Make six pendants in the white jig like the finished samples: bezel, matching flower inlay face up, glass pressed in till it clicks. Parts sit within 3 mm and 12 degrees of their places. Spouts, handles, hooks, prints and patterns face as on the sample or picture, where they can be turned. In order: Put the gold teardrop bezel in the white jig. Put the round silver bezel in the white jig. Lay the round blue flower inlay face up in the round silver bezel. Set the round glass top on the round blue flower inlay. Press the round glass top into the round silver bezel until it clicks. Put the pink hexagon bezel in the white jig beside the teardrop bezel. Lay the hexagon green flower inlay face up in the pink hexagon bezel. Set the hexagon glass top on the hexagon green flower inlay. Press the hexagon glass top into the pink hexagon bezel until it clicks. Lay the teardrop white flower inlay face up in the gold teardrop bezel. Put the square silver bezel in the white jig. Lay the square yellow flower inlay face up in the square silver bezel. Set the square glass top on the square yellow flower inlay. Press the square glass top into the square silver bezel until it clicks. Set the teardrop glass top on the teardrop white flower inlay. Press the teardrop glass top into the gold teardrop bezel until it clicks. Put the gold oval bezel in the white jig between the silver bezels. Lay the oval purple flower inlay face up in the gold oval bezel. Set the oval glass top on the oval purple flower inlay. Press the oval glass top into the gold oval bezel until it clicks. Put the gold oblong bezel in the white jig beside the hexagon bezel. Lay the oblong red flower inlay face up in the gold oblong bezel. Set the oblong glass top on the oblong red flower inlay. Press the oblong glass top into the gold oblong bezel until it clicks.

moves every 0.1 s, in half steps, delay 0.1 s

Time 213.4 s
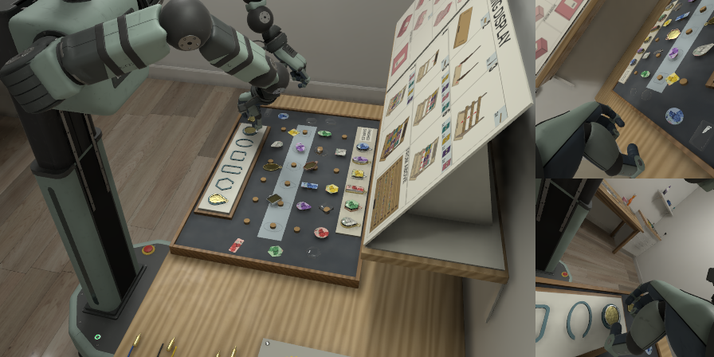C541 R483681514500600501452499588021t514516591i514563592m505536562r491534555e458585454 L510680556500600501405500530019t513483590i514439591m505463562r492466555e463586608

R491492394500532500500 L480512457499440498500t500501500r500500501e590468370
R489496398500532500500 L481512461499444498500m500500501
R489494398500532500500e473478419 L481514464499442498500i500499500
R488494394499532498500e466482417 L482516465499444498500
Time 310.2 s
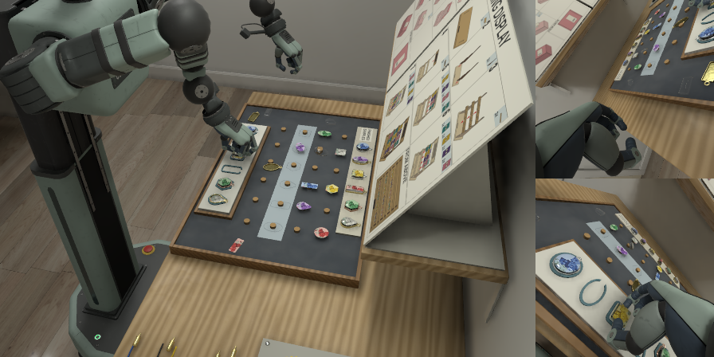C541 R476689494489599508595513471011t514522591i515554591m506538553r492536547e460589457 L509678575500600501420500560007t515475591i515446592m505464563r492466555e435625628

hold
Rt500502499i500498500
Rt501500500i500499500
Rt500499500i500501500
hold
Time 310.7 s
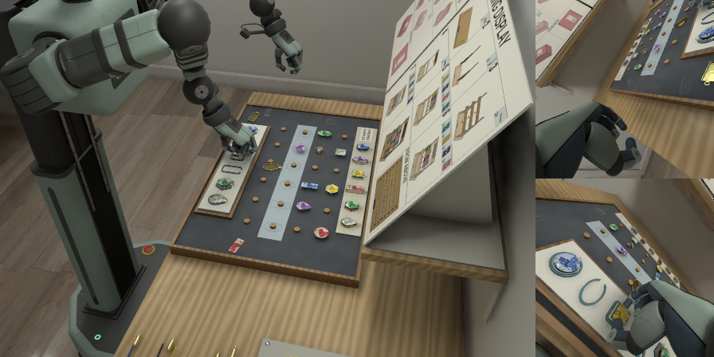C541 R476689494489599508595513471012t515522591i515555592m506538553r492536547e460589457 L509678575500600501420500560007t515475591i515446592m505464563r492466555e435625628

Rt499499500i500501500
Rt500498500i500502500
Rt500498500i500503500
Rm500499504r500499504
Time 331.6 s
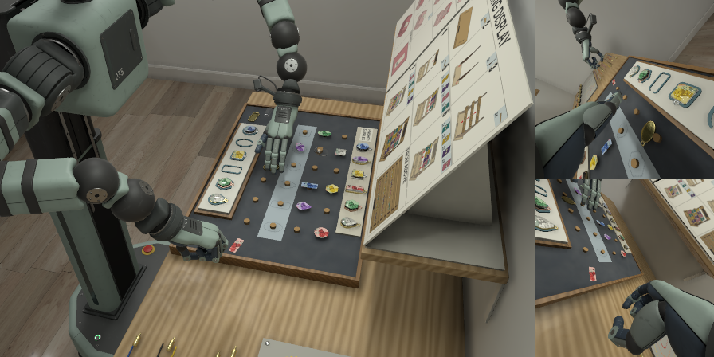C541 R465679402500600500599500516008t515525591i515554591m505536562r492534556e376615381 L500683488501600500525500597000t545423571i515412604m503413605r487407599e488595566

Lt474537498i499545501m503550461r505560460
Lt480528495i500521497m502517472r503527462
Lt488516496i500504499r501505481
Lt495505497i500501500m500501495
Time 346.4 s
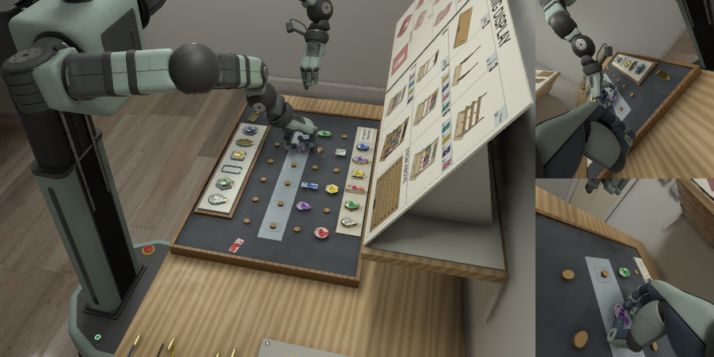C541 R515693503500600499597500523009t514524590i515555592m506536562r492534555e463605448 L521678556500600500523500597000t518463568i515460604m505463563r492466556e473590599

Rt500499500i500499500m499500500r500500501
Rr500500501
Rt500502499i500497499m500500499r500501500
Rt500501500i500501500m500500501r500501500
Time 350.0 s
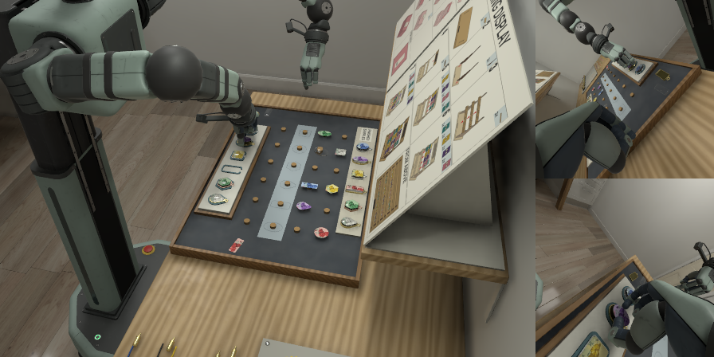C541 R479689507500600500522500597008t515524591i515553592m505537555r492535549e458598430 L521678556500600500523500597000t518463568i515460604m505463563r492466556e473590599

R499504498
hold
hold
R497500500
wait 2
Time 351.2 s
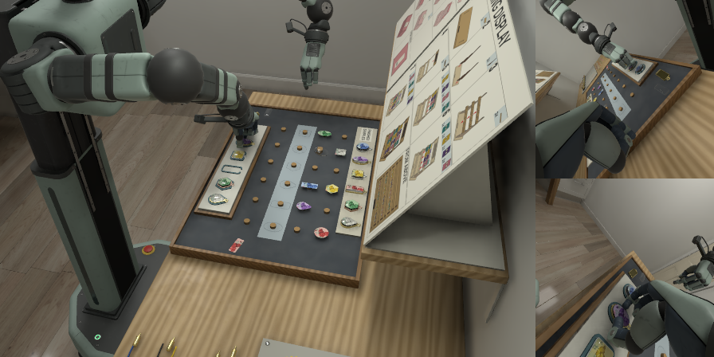C541 R479690507500600500525500597009t515524591i515553592m505537555r492535549e458599430 L521678556500600500523500597000t518463568i515460604m505463563r492466556e473590599

Ri500502500
Rt500497500i500503500
Rt500497500i500502500
hold
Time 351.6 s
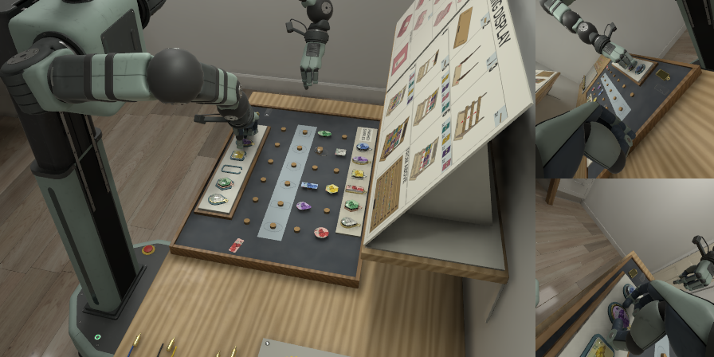C541 R479690507500600500525500597014t514521591i515556592m505537555r492535549e458599430 L521678556500600500523500597000t518463568i515460604m505463563r492466556e473590599

hold
hold
R499496498501500507500
R500494500503500516500
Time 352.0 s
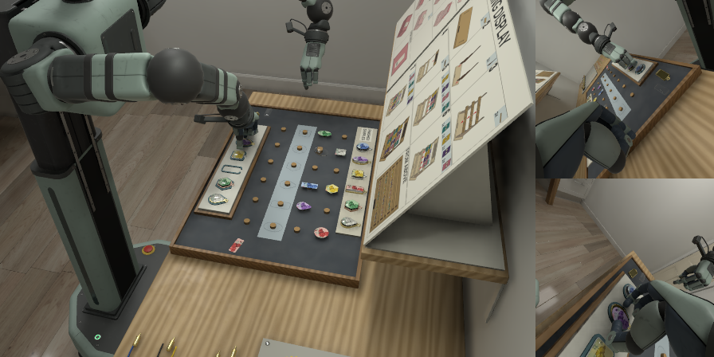C541 R479690507498600500525501597015t514519591i515557592m505537555r492535549e458598430 L521678556500600500523500597000t518463568i515460604m505463563r492466556e473590599

R501492502505500525500t500501500
R500494503504500530500
R500494503503500526500
R500496500502500519500
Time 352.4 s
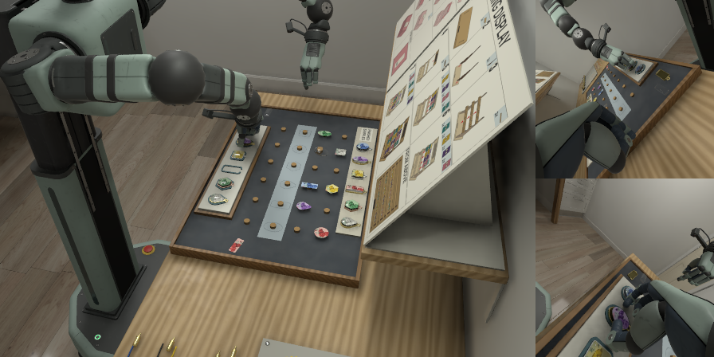C541 R479689508480598502525503597014t514520591i515557592m505537555r492535549e459600431 L521678556500600500523500597000t518463568i515460604m505463563r492466556e473590599

R499498498
hold
hold
R497502500501498502500
R497506500
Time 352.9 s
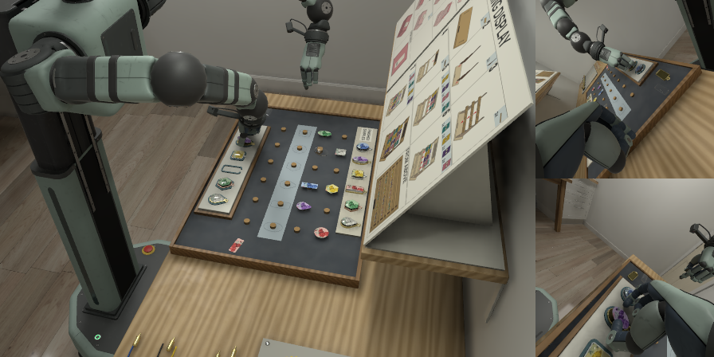C541 R479689508476597503524503597014t514520591i515557592m505537555r492535549e459601431 L521678556500600500523500597000t518463568i515460604m505463563r492466556e473590599

R499506498
R499504498t500499500i500502500
Rt499496500i499505500m500499503r500499503
Rt499495500m500500505r500499504
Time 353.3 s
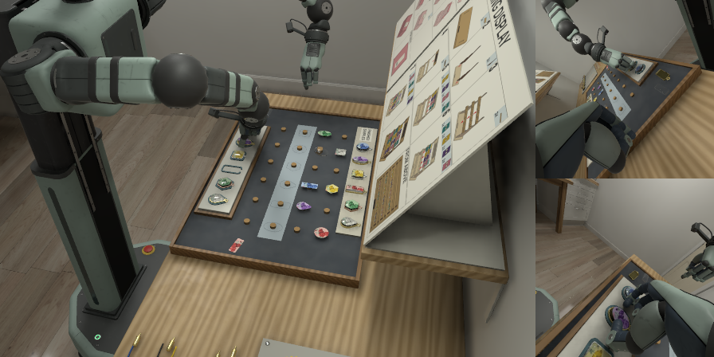C541 R479690508475597503524503597015t514520591i515558592m505537555r492535549e459602432 L521678556500600500523500597000t518463568i515460604m505463563r492466556e473590599

Rt500497500m500500506r500499505
Rt500500499r500499504
Rt500501500m500500503
Rt500501500
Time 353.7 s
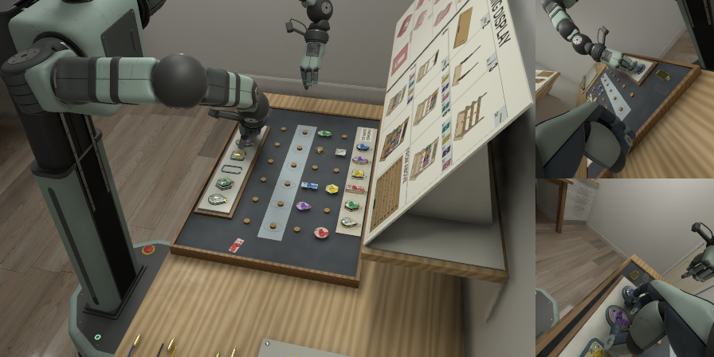C541 R479690508475597503524503597020t514517590i514562592m505537561r492534555e459602432 L521678556500600500523500597000t518463568i515460604m505463563r492466556e473590599

Rr500500501
hold
R496496498 L497498497
R496482498 L497500484500496500500
R497468497 L498500466500492500500
R497460484500500497500e489480480 L497500436500484500500e511514494
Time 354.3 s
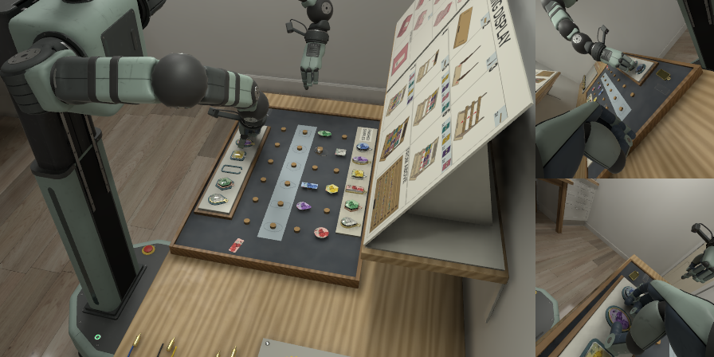C541 R479688508475597503524503597019t514517590i514562592m505537562r492534555e459600431 L521678554500600500521500598000t518463568i515460604m505463563r492466556e474591598

R497462464501500494500 L498502409502474499500
R496468434501500492500 L497504392502470499500
R496480406498500488500 L497502384499468498500
R494488391499500486500 L498502386499468498500
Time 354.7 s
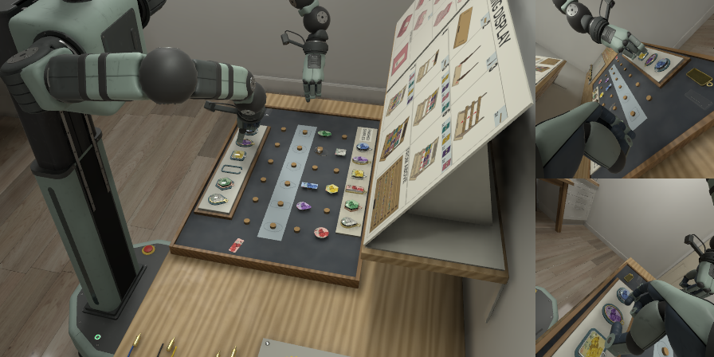C541 R479681498480598503524502597019t514517590i514562592m505537562r492534555e453594420 L522679535501600501504499600000t518463568i515460604m505463563r492466556e478593594

R493492387497500484500 L497504389499468498500
R495494386497500484500e438490424 L496504390500468500500
R495496386497500484500 L497504397500470500500
R495496389499500486500 L498502422499478498500
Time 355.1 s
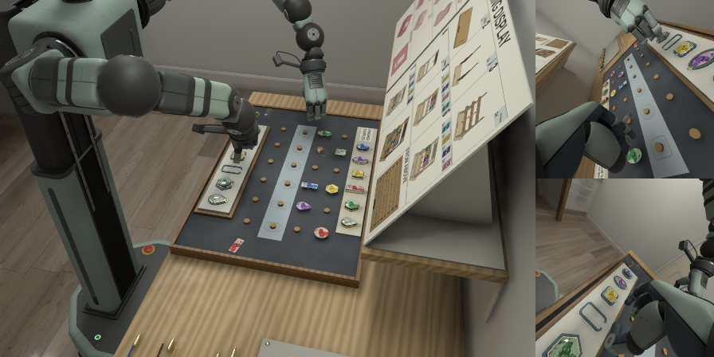C541 R478680475491600502524500597019t514517590i514562592m505537562r492534555e440591404 L522680512500600501481499598000t518463568i515460604m505463563r492466556e483594583

R495494396497500487500 L499500452499486498500
R497496423497500490500 L496500480
R496498454498500494500
R498498481 L498498504
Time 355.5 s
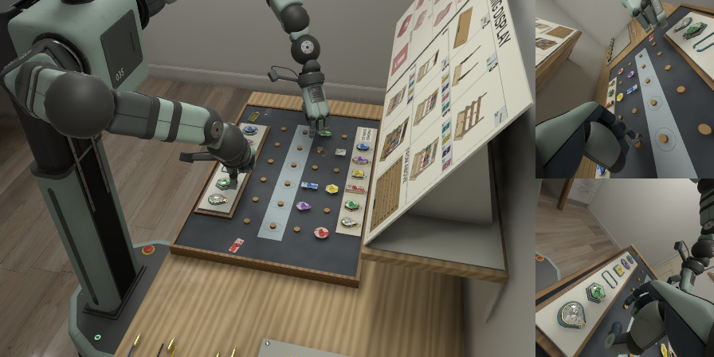C541 R478679456499600501524499597019t514517590i514562592m505537562r492534555e429590396 L521680503501600501472499596000t518463568i515460604m505463563r492466556e485594578

R498498494
hold
hold
hold
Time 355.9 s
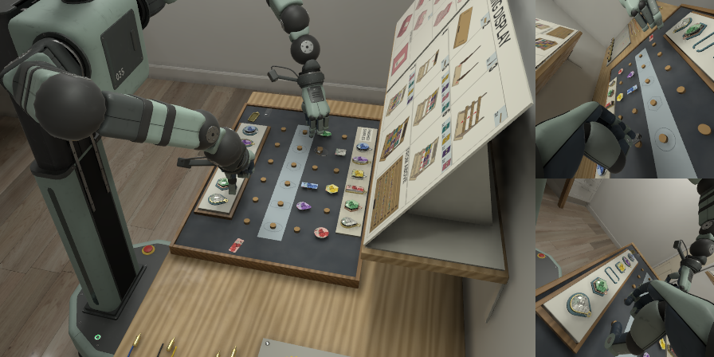C541 R478679454500600501524500597019t514517590i514562592m505537562r492534555e429590395 L522680503501600501472499596000t518463568i515460604m505463563r492466556e485594578

hold
R500498503 L500500503
R499500506
hold
L497498503
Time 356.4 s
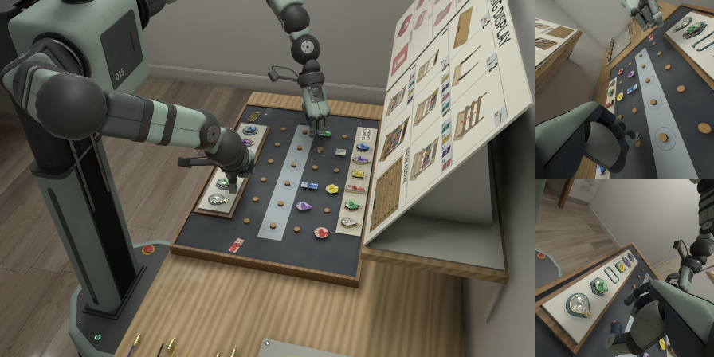C541 R478679455500600500524500597019t514517590i514562592m505537562r492534555e429590396 L522680504501600501472499596000t518463568i515460604m505463563r492466556e485594578

hold
hold
L500516500
L501532502
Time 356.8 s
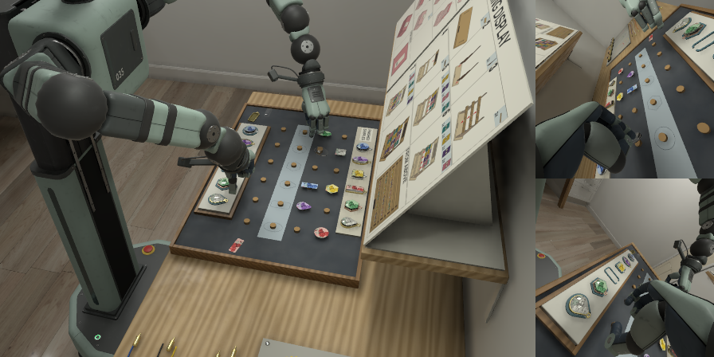C541 R478679455500600501524500597019t514517590i514562592m505537562r492534555e429590396 L522681504501600501472499596000t518463568i515460604m505463563r492466556e485595578

R500498500 L498536501
L498528501
L498520501
L498512501
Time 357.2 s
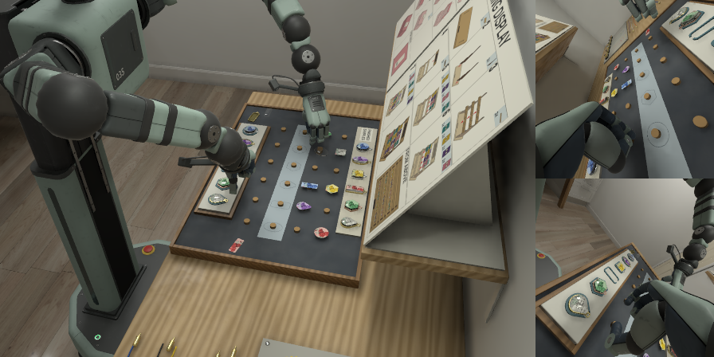C541 R478679455500600501524500597019t514517590i514562592m505537562r492534555e429590396 L522688504501600501472499596000t518463568i515460604m505463563r492466556e486599577

L502504499e503512497
L505500496
L512498493
L517498489
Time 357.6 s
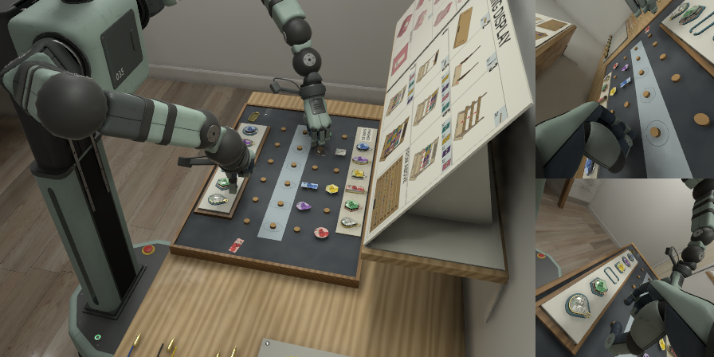C541 R478679455500600501524500597019t514517590i514562592m505537562r492534555e429589396 L524688503501600501473499596000t518463568i515460604m505463563r492466556e487600576

L514498491
L506498495
L502492499
L498486501
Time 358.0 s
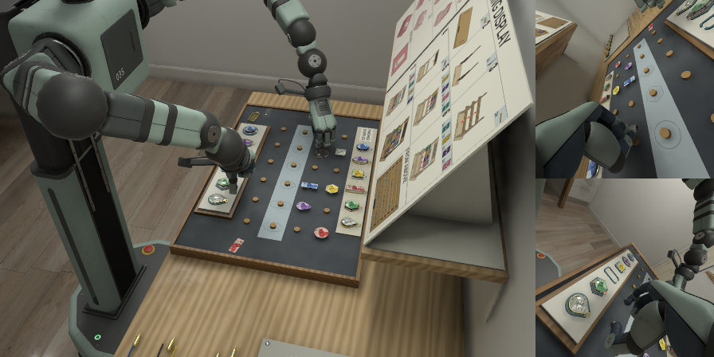C541 R478679455500600501524500597019t514517590i514562592m505537562r492534555e429589396 L526688502501600501472499596000t518463568i515460604m505463563r492466556e488600574

L498470501
L498460501
L500464500
L497478500
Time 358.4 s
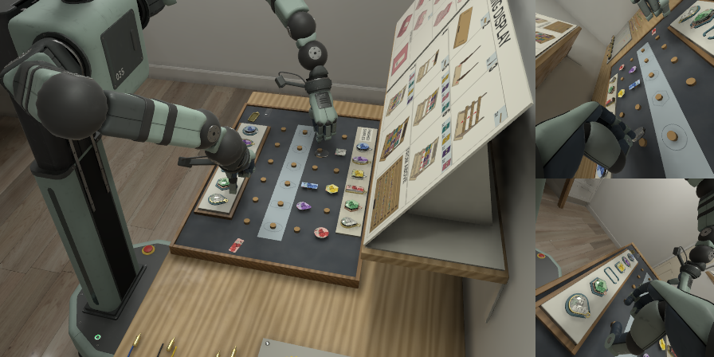C541 R478679455500600501524500597019t514517590i514562592m505537562r492534555e429589396 L526682502501600501472499596000t518463568i515460604m505463563r492466556e487596575

L497490500
hold
hold
hold
L504500502
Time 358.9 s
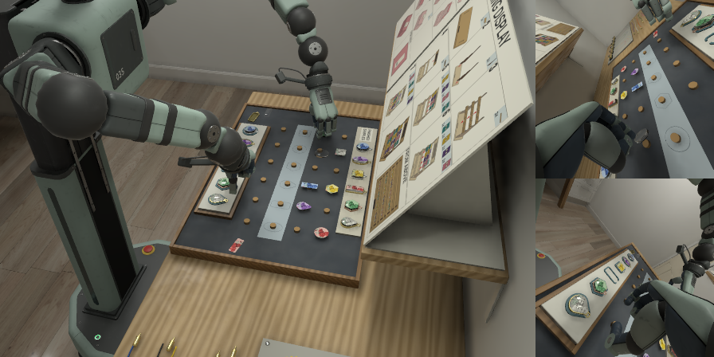C541 R478679455500600501524500597019t514517590i514562592m505537562r492534555e429589396 L526681501501600501472499596000t518463568i515460604m505463563r492466556e486596575

L511500501499500498500
L523504502
L532508502
L528508503
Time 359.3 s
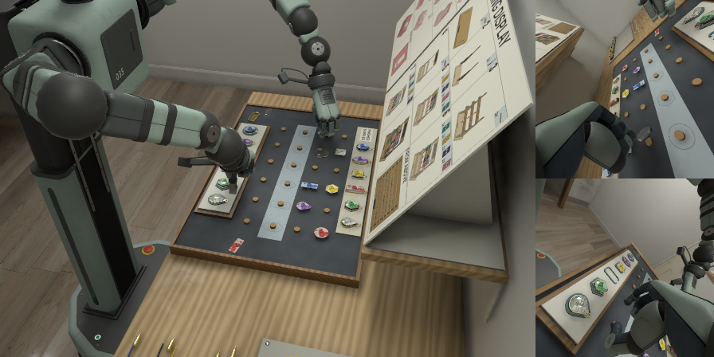C541 R478679455500600501524500597019t514517590i514562592m505537562r492534555e429589396 L530681502502600500473500596000t518463568i515460604m505463563r492466556e487597573

L518504503
L507500502
hold
L498498501
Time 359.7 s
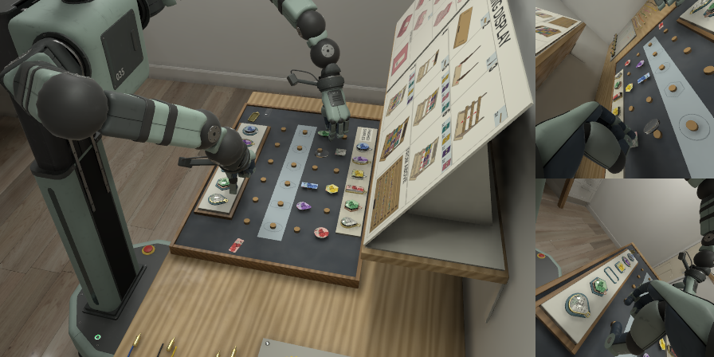C541 R478679455500600501524500597019t514517590i514562592m505537562r492534555e429589396 L533682502501600500472500596000t518463568i515460604m505463563r492466556e488598572

hold
L498502501
L497516500
L497528500
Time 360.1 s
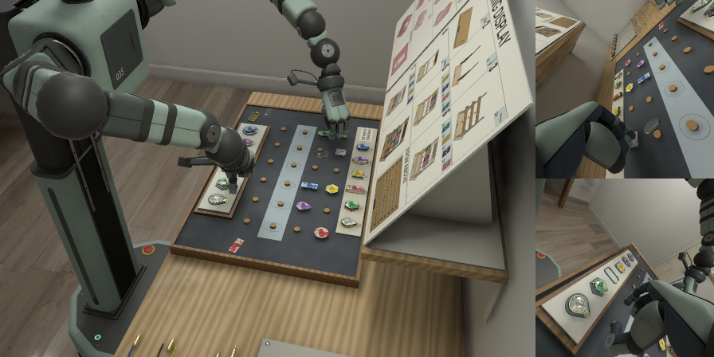C541 R478679455500600501524500597019t514517590i514562592m505537562r492534555e429589396 L534683502501600500472500596000t518463568i515460604m505463563r492466556e488599572

L497532500
L498528501
L498520501
L497510500
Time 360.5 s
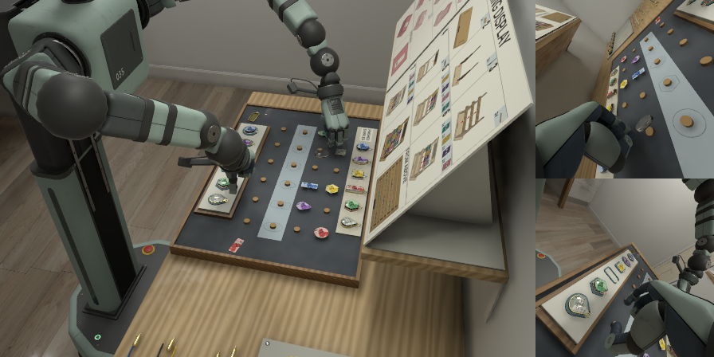C541 R478679455500600501524500597019t514517590i514562592m505537562r492534555e429589396 L534689502501600501472500596000t518463568i515460604m505463563r492466556e489602570

L494504499
L490500498498502501500
L485498497
L481498495500500500500
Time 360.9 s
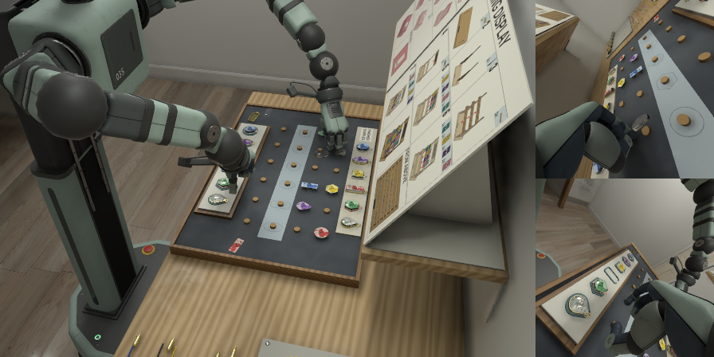C541 R478679455500600501524500597019t514517590i514562592m505537562r492534555e429589396 L533690501501600500473500596000t518463568i515460604m505463563r492466556e489603570

L478498495
L478498495e499504506
L483498498
L490498500i499497501
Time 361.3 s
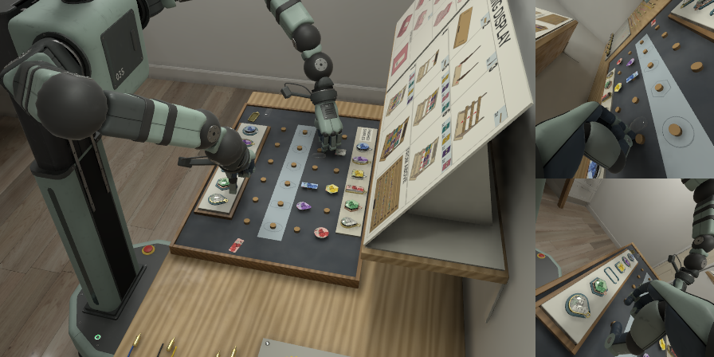C541 R478679455500600501524500597019t514517590i514562592m505537562r492534555e429589396 L529690500501600500473500596000t518463568i515460604m505463563r492466556e488603572

L494494499
L497486500
L497472500i500502499
L497460500i501504499
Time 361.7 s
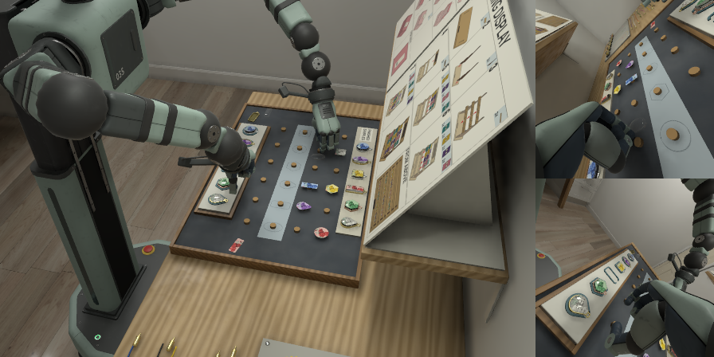C541 R478679455500600501524500597019t514517590i514562592m505537562r492534555e429589396 L528688500501600500473500596000t518463568i514457605m505463563r492466556e488601572

L498464501
L497476503
L498488501i499500500
Li500499500
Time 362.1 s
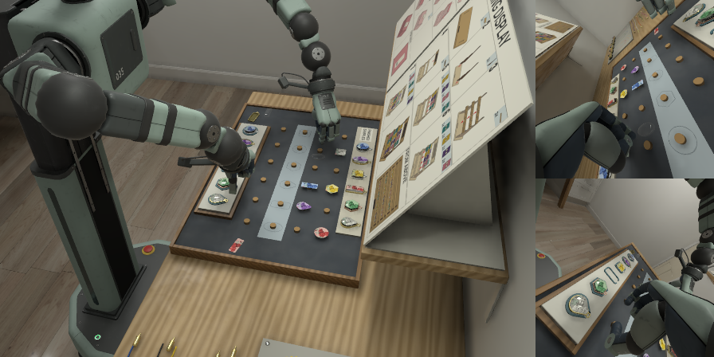C541 R478679455500600501524500597019t514517590i514562592m505537562r492534555e429589396 L528682500501600500473500596000t518463568i515461604m505463563r492466556e487597573

Li500499500
hold
hold
L505500496i500499501
L511502488
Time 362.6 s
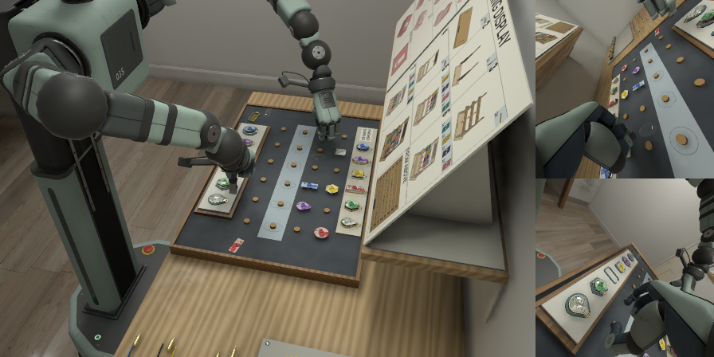C541 R478679455500600501524500597019t514517590i514562592m505537562r492534555e429589396 L528682500501600500473500596000t518463568i515462604m505463563r492466556e487598573

L516502485
L514502486i499499500
L508500491
hold
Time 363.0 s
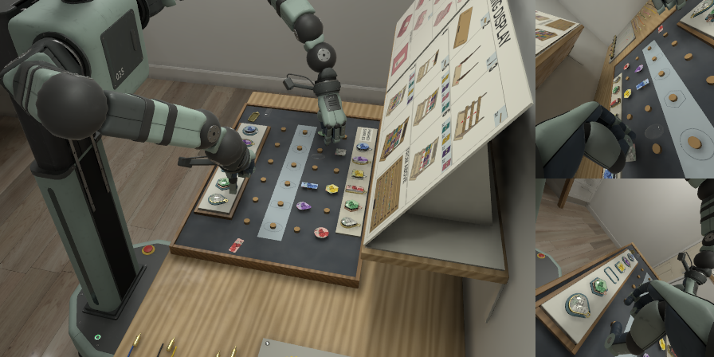C541 R478679455500600501524500597019t514517590i514562592m505537562r492534555e429589396 L531683497501600500473500596000t518463568i515461604m505463563r492466556e488599569

hold
hold
hold
L500516503
L498530504
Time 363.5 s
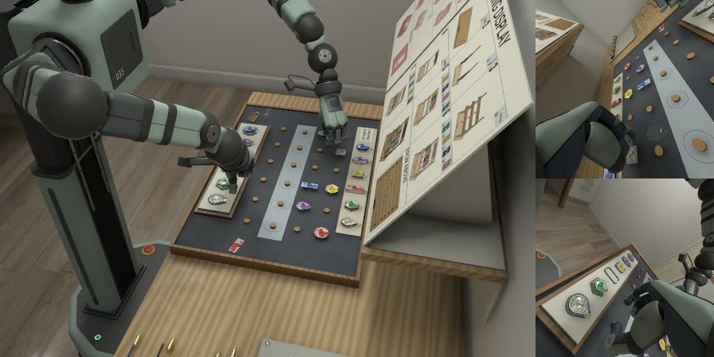C541 R478679455500600501524500597019t514517590i514562592m505537562r492534555e429589396 L532683496501600500473500596000t518463568i515460604m505463563r492466556e489599569

L498536504
L498528501
L498518501
L496510501
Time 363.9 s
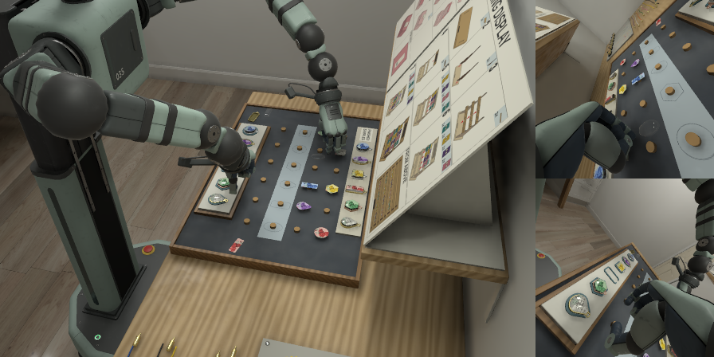C541 R478679455500600501524500597019t514517590i514562592m505537562r492534555e429589396 L532690497501600500473500596000t518463568i515460604m505463563r492466556e489603568

L493504501
L488502502
L483498504i500498501
L477498503
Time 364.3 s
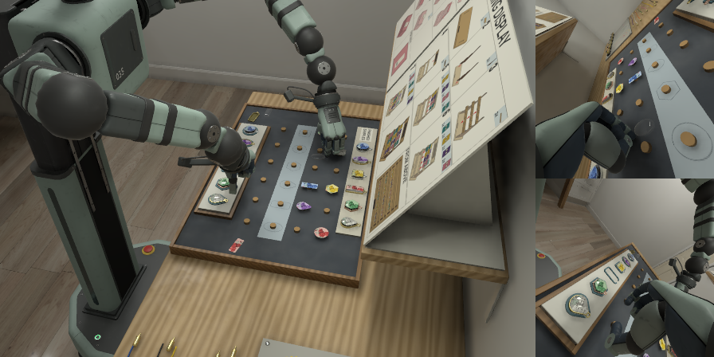C541 R478679455500600501524500597019t514517590i514562592m505537562r492534555e429589396 L531691497501600500473500596000t518463568i514460604m505463563r492466556e489603568

L480500504502498499500
L487498503i500501500
L494494502500500500500i500502499
L497486500
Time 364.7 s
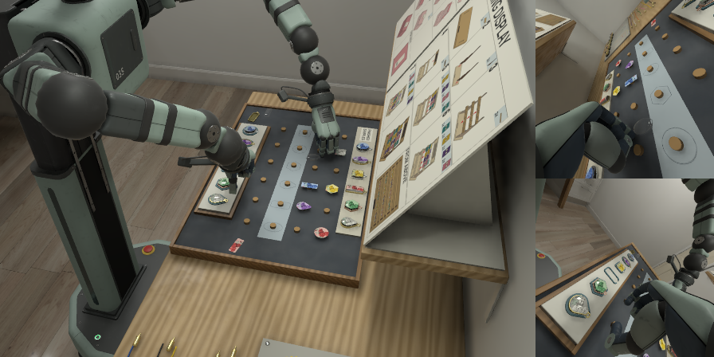C541 R478679455500600501524500597019t514517590i514562592m505537562r492534555e429589396 L527690497502600501472500596000t518463568i514459605m505463563r492466556e489602570

L497472500
L496460501e496486508
L497464503e496488508
L498476501
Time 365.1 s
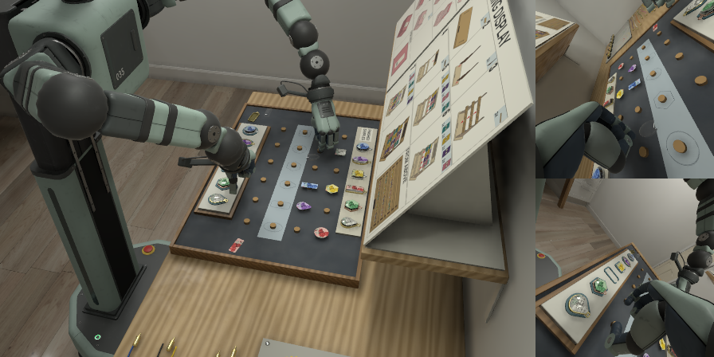C541 R478679455500600501524500597019t514517590i514562592m505537562r492534555e429589396 L527685497502600500473500596000t518463568i515460604m505463563r492466556e488599572

L498488501
hold
hold
hold
